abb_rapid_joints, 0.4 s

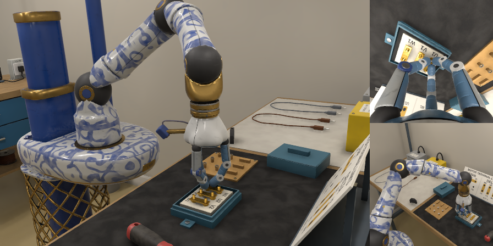R joints -27 49 -65 93 47 69 -140, 539 -128 48, 1 0 -100, -1 100 0, 6, tips 0 -11 147, 10 5 147, -10 6 147. Torso joints 424. Base. Camera 900 -715 402, -55 78 -31, 83 56 -5
MoveAbsJ [-26.6,49.5,-65.1,92.7,47.5,69.1,-139.6], vmax, fine, tool0;
g_MoveTo 5.8;
Set_thumb [0.0,-10.5,147.2];
Set_index [9.6,5.4,146.9];
Set_middle [-9.5,5.8,147.2];
Set_torso [423.8];
Set_base [0.0,0.0,0.0];

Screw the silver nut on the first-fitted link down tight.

MoveAbsJ [-29.0,56.4,-73.1,92.4,55.6,74.8,-97.3], vmax, fine, tool0;
g_MoveTo 0.0;
Set_thumb [0.0,0.4,141.8];
Set_index [-3.7,-1.6,139.7];
Set_middle [1.4,-0.8,139.7];
Set_torso [425.4];
Set_base [0.1,0.0,0.0];
